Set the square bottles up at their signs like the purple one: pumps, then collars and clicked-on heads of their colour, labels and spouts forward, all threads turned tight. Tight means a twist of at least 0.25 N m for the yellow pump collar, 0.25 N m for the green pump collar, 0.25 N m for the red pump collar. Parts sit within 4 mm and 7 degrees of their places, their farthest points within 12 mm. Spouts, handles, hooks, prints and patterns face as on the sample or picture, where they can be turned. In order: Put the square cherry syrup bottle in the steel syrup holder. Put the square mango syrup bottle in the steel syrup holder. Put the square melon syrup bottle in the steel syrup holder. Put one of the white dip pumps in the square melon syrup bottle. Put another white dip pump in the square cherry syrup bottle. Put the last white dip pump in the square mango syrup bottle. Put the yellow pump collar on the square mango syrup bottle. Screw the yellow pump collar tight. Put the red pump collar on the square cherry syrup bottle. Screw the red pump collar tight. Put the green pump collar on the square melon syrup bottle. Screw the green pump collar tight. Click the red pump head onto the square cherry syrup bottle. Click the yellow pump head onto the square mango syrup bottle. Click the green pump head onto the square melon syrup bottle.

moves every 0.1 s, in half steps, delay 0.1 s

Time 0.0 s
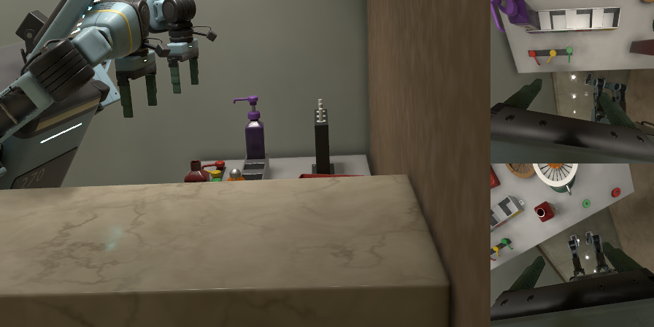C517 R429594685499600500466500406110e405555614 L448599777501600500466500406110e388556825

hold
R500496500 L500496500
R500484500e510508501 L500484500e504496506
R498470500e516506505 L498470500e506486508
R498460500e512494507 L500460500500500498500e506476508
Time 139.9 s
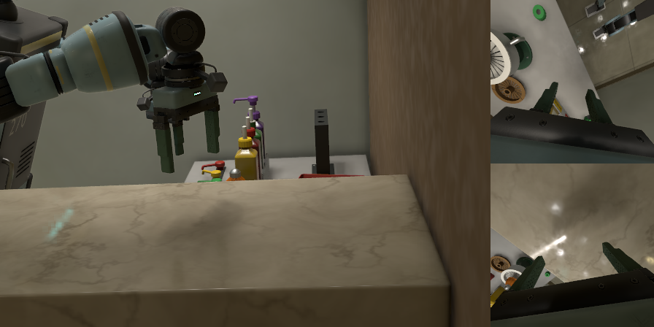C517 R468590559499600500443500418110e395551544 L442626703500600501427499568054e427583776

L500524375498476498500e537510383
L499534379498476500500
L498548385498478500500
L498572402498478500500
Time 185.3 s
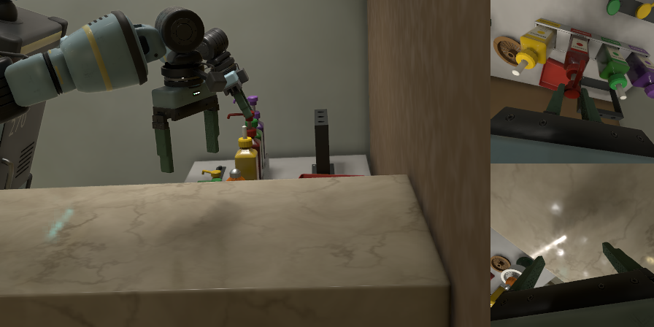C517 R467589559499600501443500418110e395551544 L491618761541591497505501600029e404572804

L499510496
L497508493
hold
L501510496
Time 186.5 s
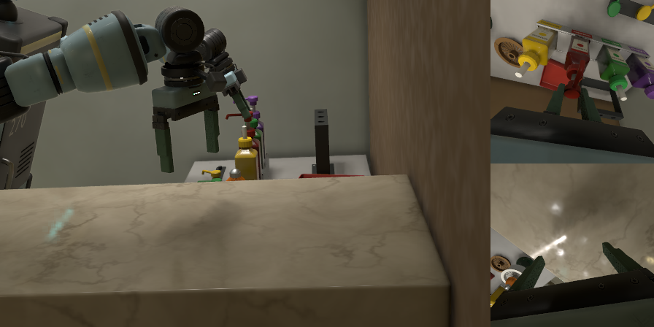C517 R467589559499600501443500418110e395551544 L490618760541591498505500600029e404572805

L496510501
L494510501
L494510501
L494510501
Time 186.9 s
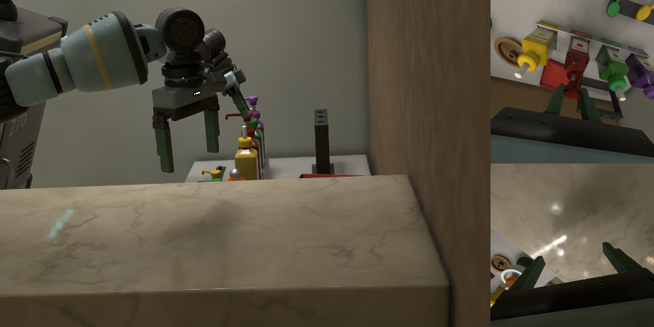C517 R468589559499600501443500418110e395551544 L489618761542591498505500600029e403572805

hold
L498510502
hold
L498510502
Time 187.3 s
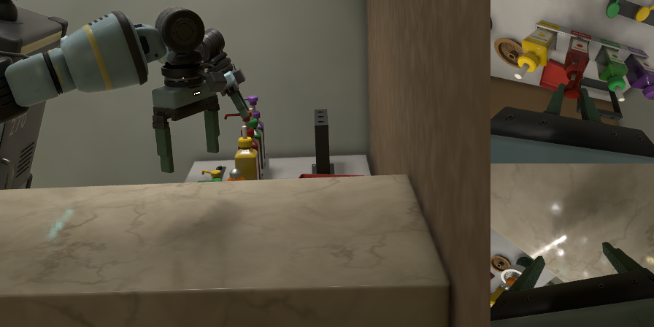C517 R468589559499600501443500418110e395551544 L489618761542591498505500600029e402572805

L497510503
hold
L499510504
L499510506
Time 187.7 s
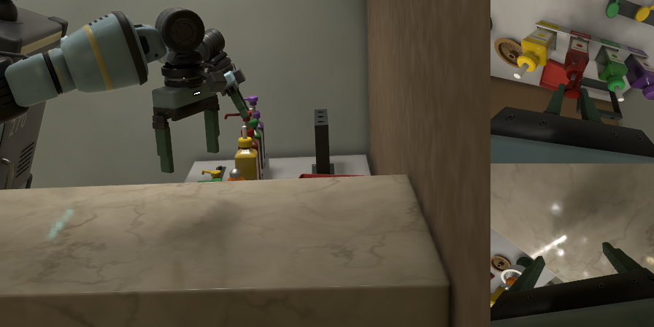C517 R468589559499600501443500418110e395551544 L489618761542591497505501600029e402572806

L499512506
L499512506
L501510506
L500510508
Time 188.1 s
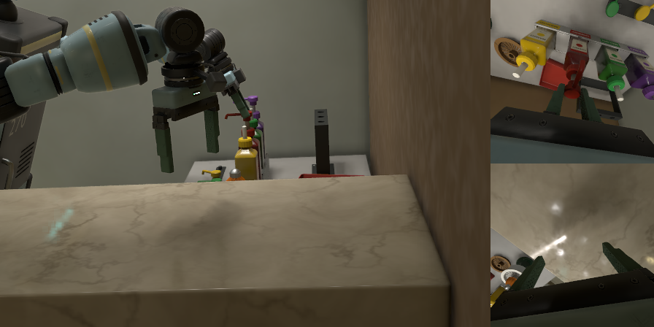C517 R467589559499600501443500418110e395551544 L489618762542591497505501600029e402572806

hold
L499512504
L502512502
L502510502
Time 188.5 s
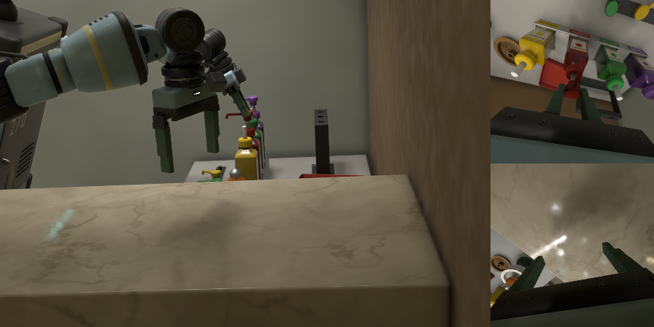C517 R468589559499600501443500418110e395551544 L489618763542591497505501600029e402572806

hold
L502510502
L503510503
L506510501
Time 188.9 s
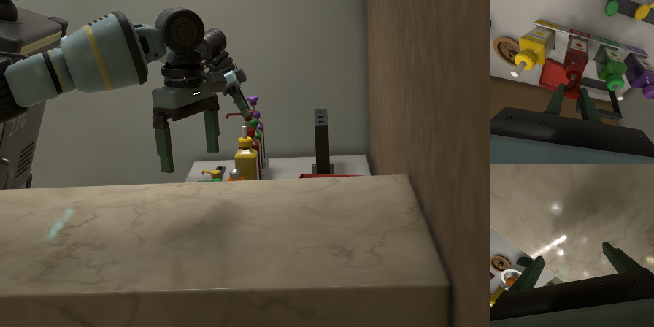C517 R467589559499600501443500418110e395551544 L490618763541591497505501600029e403572805

L506510501
L504510501
L502510500
L502510500
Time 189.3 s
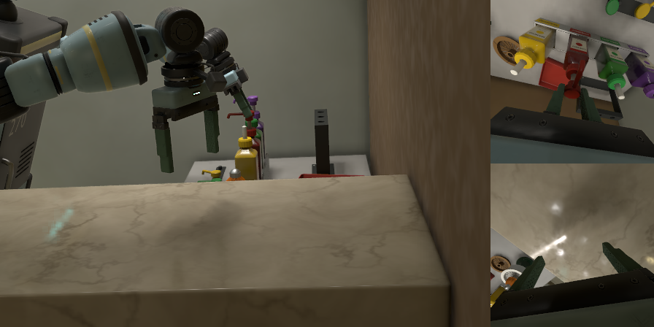C517 R467589559499600501443500418110e395551544 L491618762541591497505501600029e403572805

hold
L504510501
hold
L502510498
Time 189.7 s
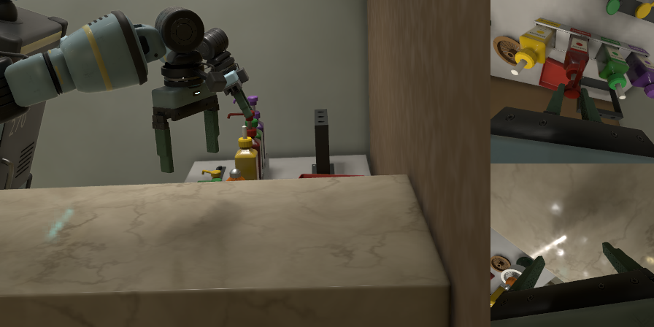C517 R467589559499600501443500418110e395551544 L491618762541591497505501600029e404572804

hold
L500510500
L500510500
L500510498
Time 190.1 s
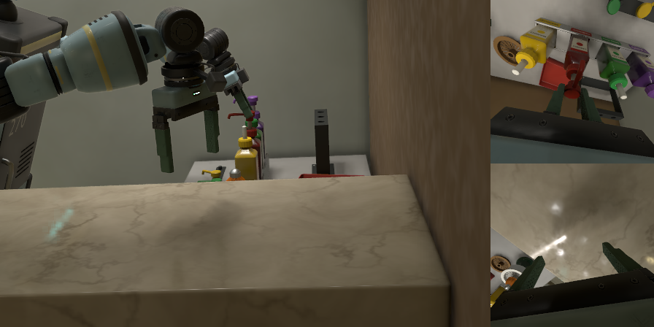C517 R467589559499600501443500418110e395551544 L491618761541591497505501600029e404572804

L501510496
hold
L499510494
hold
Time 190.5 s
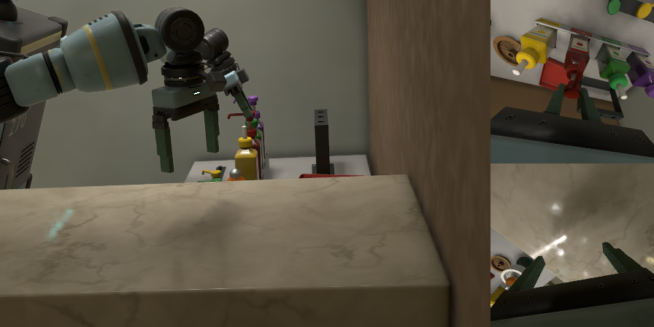C517 R467589559499600501443500418110e395551544 L491618761541591498505500600029e404572804

L499510494
L499510496
L498510498
L497508497
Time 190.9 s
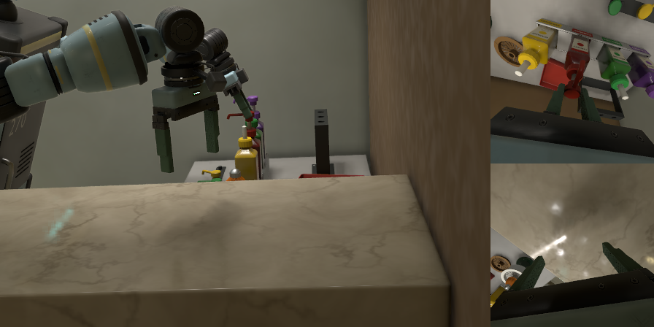C517 R467589559499600501443500418110e395551544 L491618760541591498505500600029e405572804

hold
L498510500
L498510500
hold
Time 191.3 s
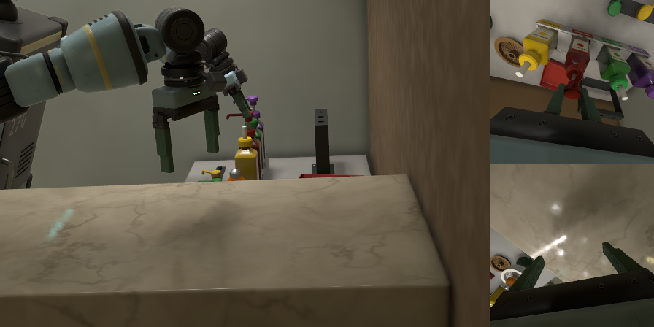C517 R467589559499600501443500418110e395551544 L490618760541591498505500600029e404572804

L496510499
hold
hold
L496510499
L494510501
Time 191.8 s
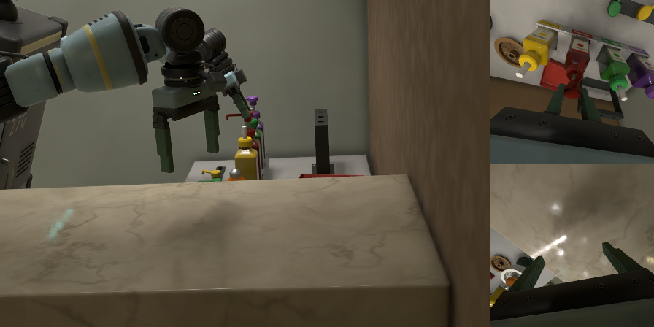C517 R467589559499600501443500418110e395551544 L490618760542591498505500600029e404572804

L494510501
L494510499
L494510501
hold
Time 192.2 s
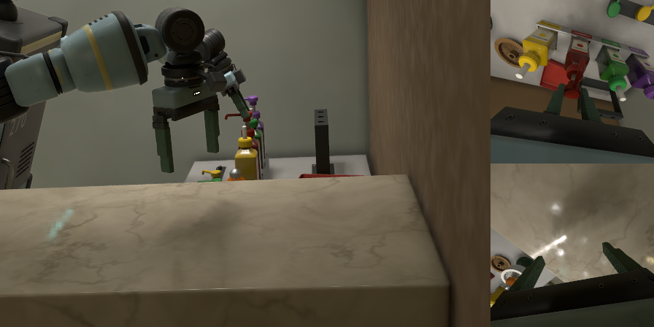C517 R468589559499600501443500418110e395551544 L489618760542591498505500600029e403572805

L498510502
hold
L496510501
L496510501
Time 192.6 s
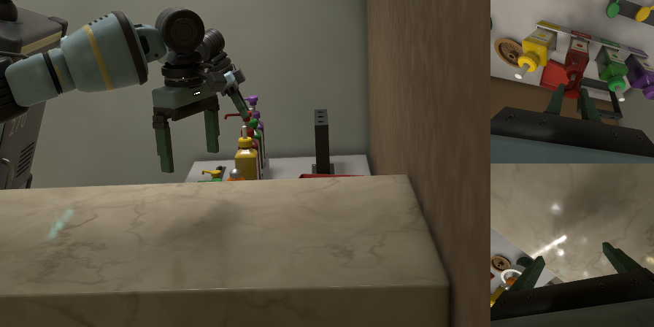C517 R468589559499600501443500418110e395551544 L489618761542591498505500600029e403572805

L498510502
L497510503
L498510502
L500510502
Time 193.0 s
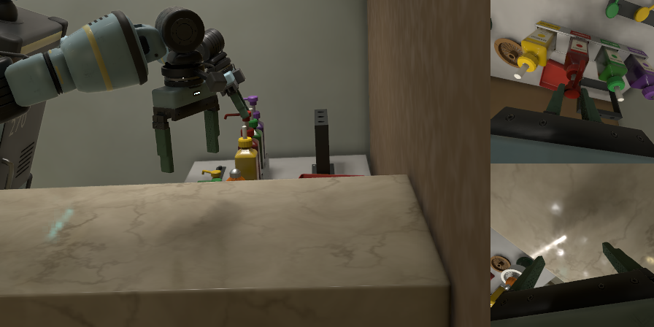C517 R468589559499600501443500418110e395551544 L489618761542591497505501600029e402572806

L499510504
L499510506
L498510508
L500510508
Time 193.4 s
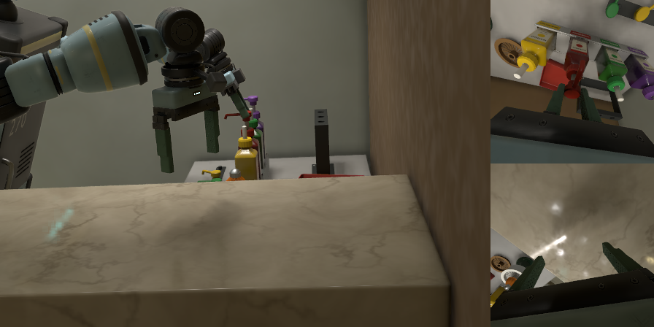C517 R468589559499600501443500418110e395551544 L489618762542591497505501600029e402572806

hold
hold
L501510504
hold
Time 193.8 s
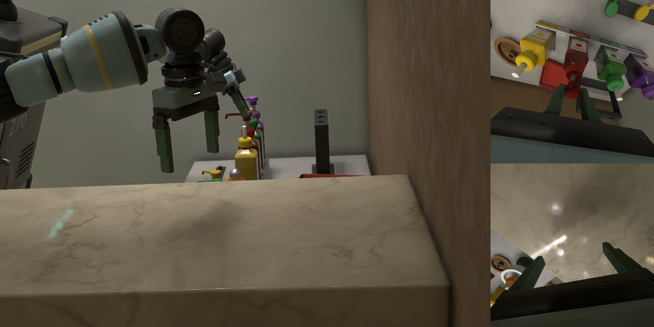C517 R468589559499600501443500418110e395551544 L489618762542591497505501600029e402572806

hold
L501510504
hold
L502510502
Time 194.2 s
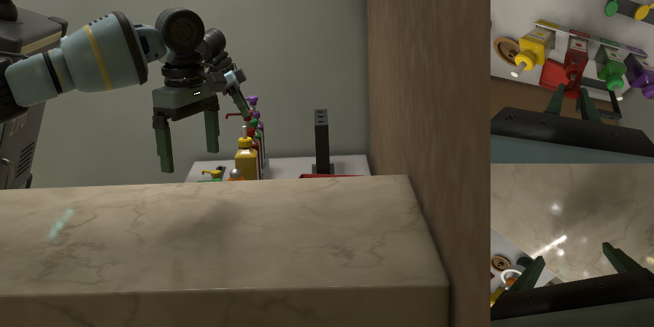C517 R467589559499600501443500418110e395551544 L490618763542591497505501600029e402572806

L502510502
L503510503
hold
L506510501
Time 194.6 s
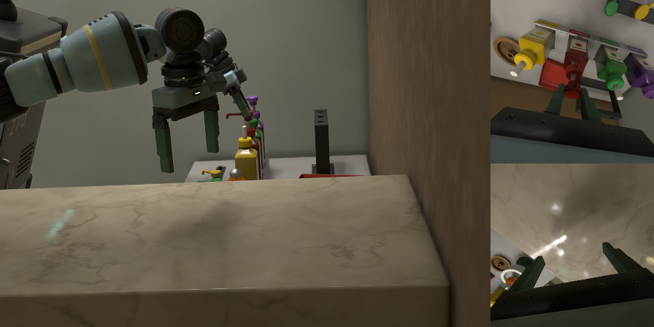C517 R467589559499600501443500418110e395551544 L490618763541591497505501600029e403572805

hold
hold
L502510502
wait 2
L502512502
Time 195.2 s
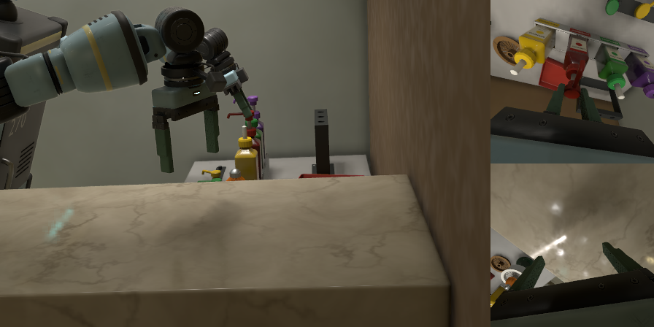C517 R467589559499600501443500418110e395551544 L491618762541591497505501600029e403572805

L502516502
L500520502
L499524504
L501528504
L503532505
L501536506
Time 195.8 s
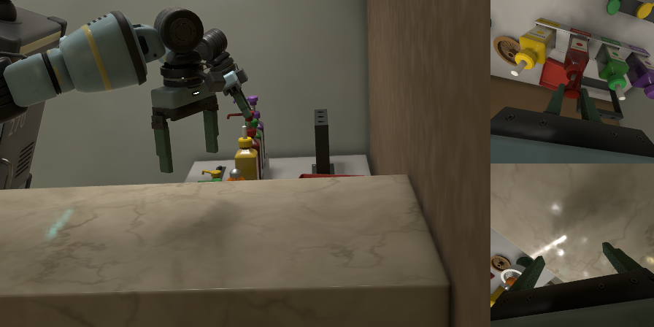C517 R467589559499600501443500418110e395551544 L490618762542591497505501600029e403572805

L501540506
L501546506
L502550509
L500554508503500507500
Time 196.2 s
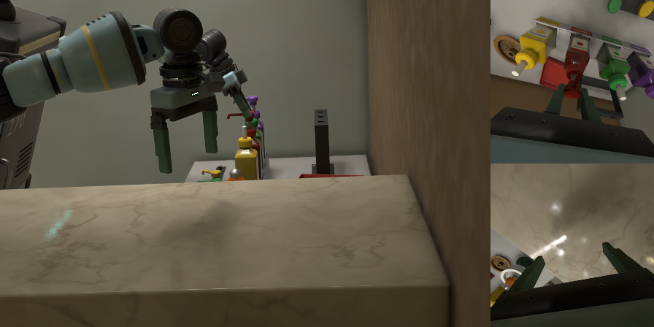C517 R467589559499600501443500418110e395551544 L491619762543590497505501600029e403573805

L500558510
R507502504 L507506504500500502500
L507506504500500502500
hold
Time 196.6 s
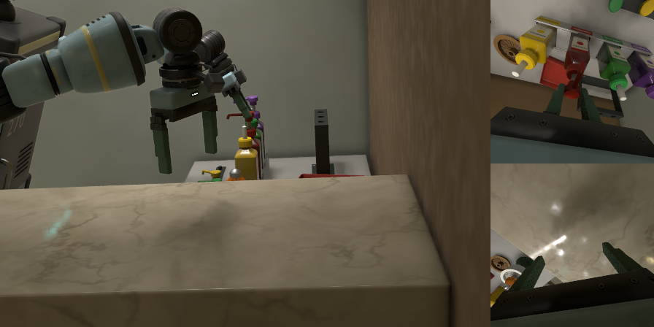C517 R467590558499600501443500418110e395551544 L490619762544590496506501600029e402573805

hold
hold
hold
L502502502
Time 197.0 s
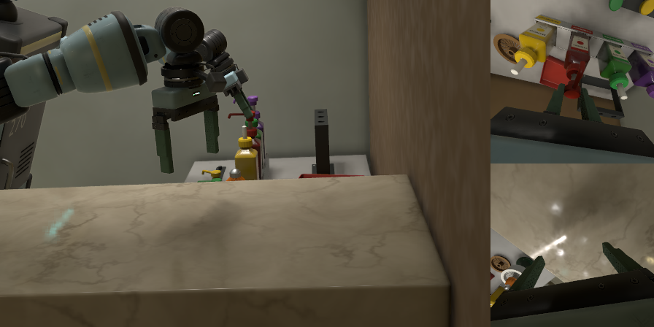C517 R467590559499600501443500418110e395551544 L491618762544590496506502600029e403573805

L500498502
hold
hold
hold
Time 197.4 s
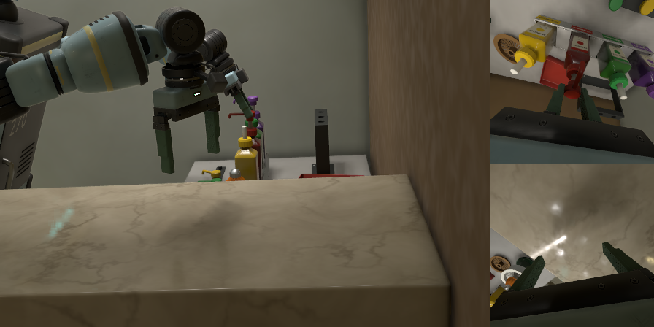C517 R468590559499600501443500418110e395551544 L491618762544590496506502600029e403573805

L502500500500500500519
hold
hold
L498504500502500500500
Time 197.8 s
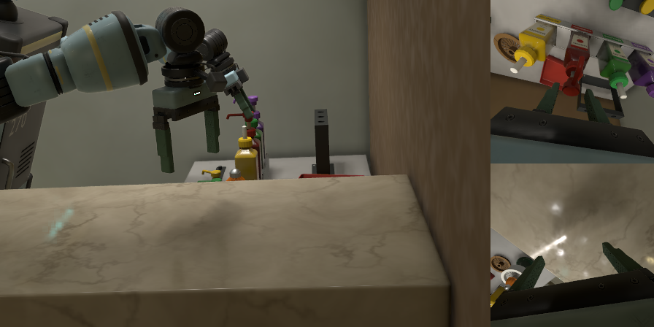C517 R468590559499600501443500418110e395551544 L492618762544590496506502600048e403573805

L498500500
L494488499
L485474503500496500500
L468456516499476504500
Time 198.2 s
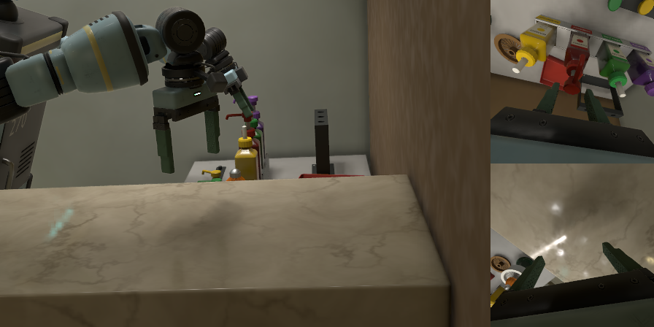C517 R468590559499600501443500418110e395551544 L491617762544590496506501600048e403572805

L451448530498450508500
L431466557498428512500
L415490580495412515500
L411510590492404517500
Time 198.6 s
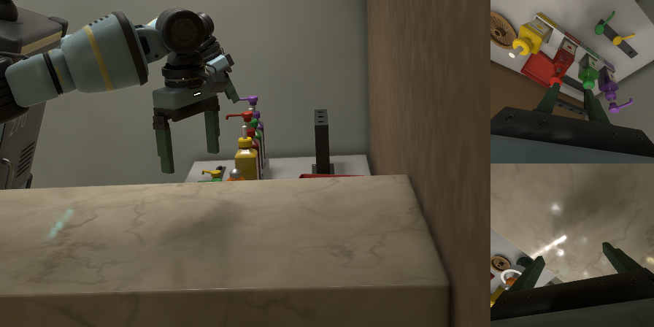C517 R468590559499600501443500418110e395551544 L481608769538592509472502596048e398569808

L415526584491404514500
L429558565487404512500
L448588544485402511500e480506508
L473608523484404507500
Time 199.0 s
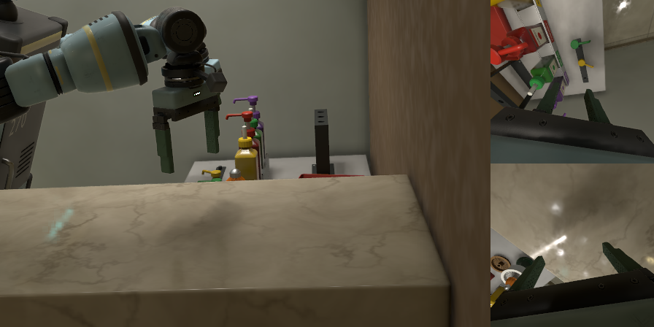C517 R467590559499600501443500418110e395551544 L461617787514597522411502545048e388568813

L491614512485402503500
L504614521484404501500
L513606535484404499500
L517598545485408495500
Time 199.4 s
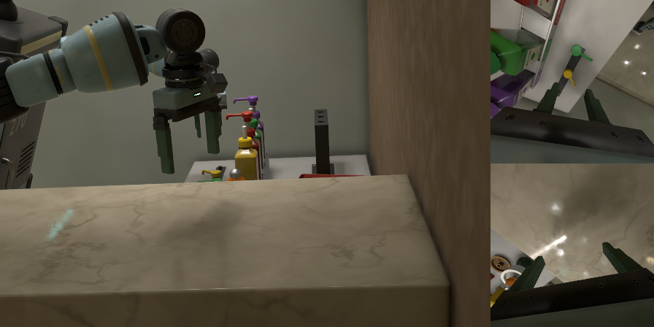C517 R468590559499600501443500418110e394551544 L459638791499599515402502483048e390573812

L516586540487418493500
L511564525491440494500
L507542508495464495500
R500500500 L502520500499482496500
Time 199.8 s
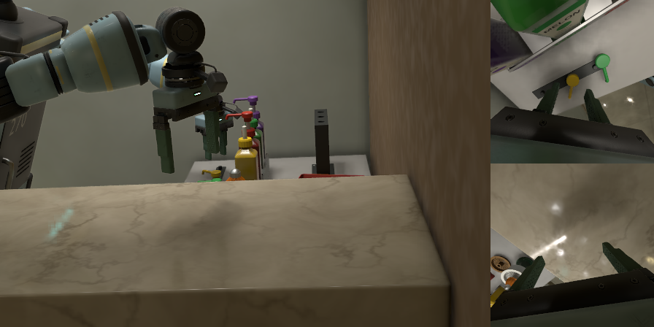C517 R468590559499600501443500418110e394551544 L462657799497600504429500430048e392580810

L500506500
hold
hold
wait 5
L496510501
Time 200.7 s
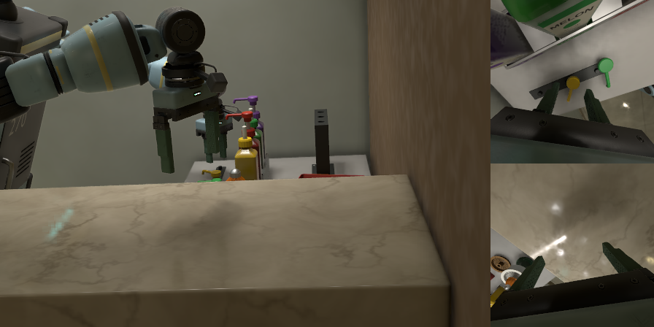C517 R468590559499600501443500418110e395551544 L463659799498600503434501425048e392580810

L494524501
L496542501e505508495
L500550500e510512492
L500544500498500498500
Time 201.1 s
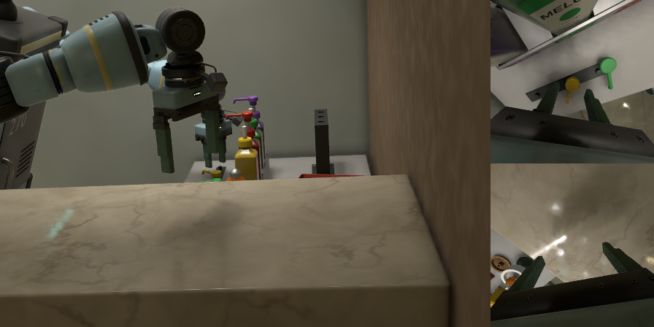C517 R468590559499600501443500418110e395551544 L462664799498600503434501425048e392582809

L498532500
L500514500
L500506500
hold
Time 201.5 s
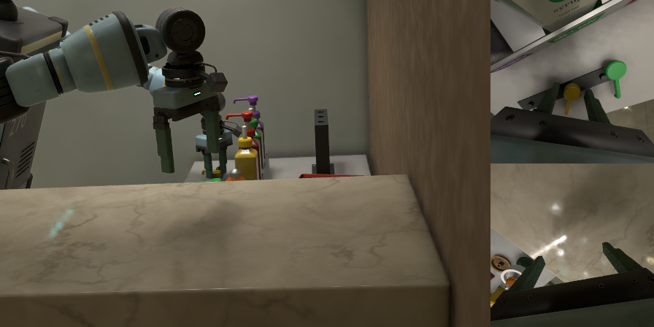C517 R468590559499600501443500418110e395551544 L462671799499600503434501425048e393584808

hold
L500498500500500500472
hold
hold
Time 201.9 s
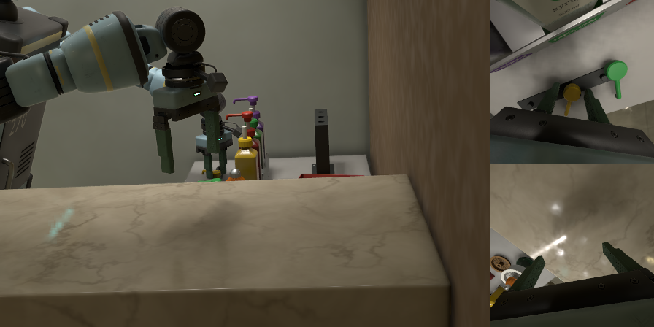C517 R468590559499600501443500418110e395551544 L461671799499600503434501425041e393584808

hold
L500498500
L500486500
L500466498
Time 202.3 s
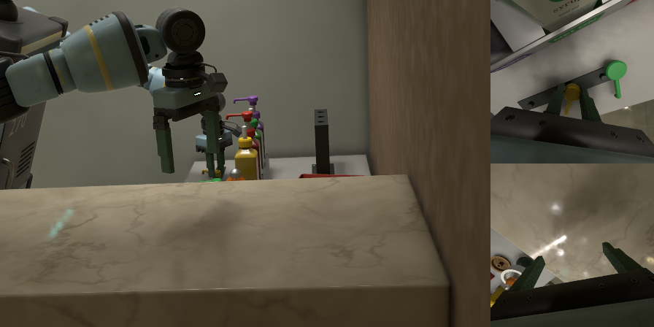C517 R468590559499600501443500418110e395551544 L461671799499600503434501425029e393584808

L498436491500494500500
L494410480500488500500
L490398461500482502500
L486394440500478502500
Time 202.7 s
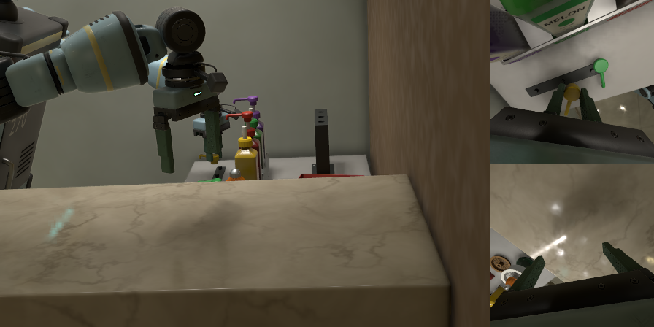C517 R468590559499600501443500418110e395551544 L461655796499600503439502421029e390579811

L486392432500478500500
L484394431500478500500
L484394431500478502500e511478498
L486394430500478502500e522476492
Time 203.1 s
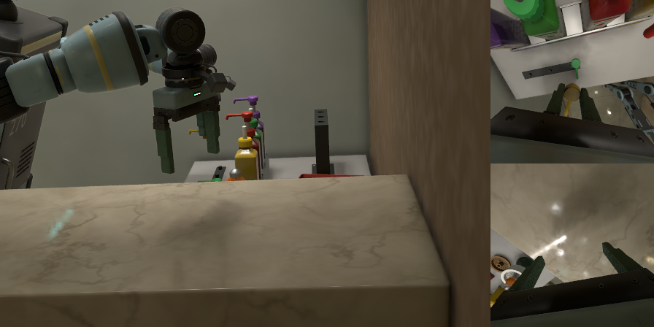C517 R468590559499600501443500418110e395551544 L458632781499600502454502411029e389573813

L493396427500478500500
L503402421500478500500
L526416416500478500500
L552434409500476500500e595490438
